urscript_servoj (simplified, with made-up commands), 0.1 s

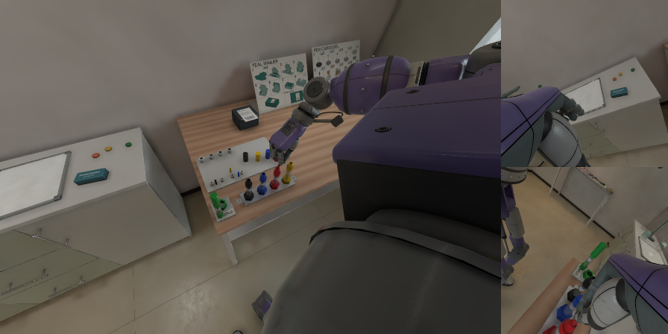R joints 78 100 -84 108 128 -58 -88, 293 -390 164, 0 0 -100, 23 97 0, 0, tips 15 39 125, 17 51 125, 6 43 69, -10 41 62. L joints 96 60 -38 117 73 -106 44, 446 265 445, 0 0 -100, -100 0 0, 96, tips 15 12 123, 21 -106 124, 4 -106 125, -13 -107 122. Torso joints 496. Base. Head -45 50. Camera 103 -54 577, 45 -45 -77, -71 -71 0
right: servoj([1.3554, 1.7446, -1.4683, 1.8802, 2.2422, -1.0155, -1.5297])
right: rq_move(255)
right: set_thumb([0.015, 0.039, 0.125])
right: set_index([0.017, 0.051, 0.125])
right: set_middle([0.006, 0.043, 0.069])
right: set_ring([-0.010, 0.041, 0.062])
left: servoj([1.6726, 1.0475, -0.6642, 2.0433, 1.2810, -1.8556, 0.7725])
left: rq_move(0)
left: set_thumb([0.015, 0.012, 0.123])
left: set_index([0.021, -0.106, 0.124])
left: set_middle([0.004, -0.106, 0.125])
left: set_ring([-0.013, -0.107, 0.122])
set_torso([0.496])
set_base([0.000, 0.000, 0.0000])
set_head([-0.7851, 0.8728])

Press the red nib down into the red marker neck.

right: servoj([1.3548, 1.7453, -1.4692, 1.8802, 2.2440, -1.0157, -1.5314])
right: set_thumb([0.016, 0.049, 0.122])
right: set_index([0.018, 0.043, 0.123])
right: set_middle([0.006, 0.043, 0.068])
right: set_ring([-0.010, 0.042, 0.061])
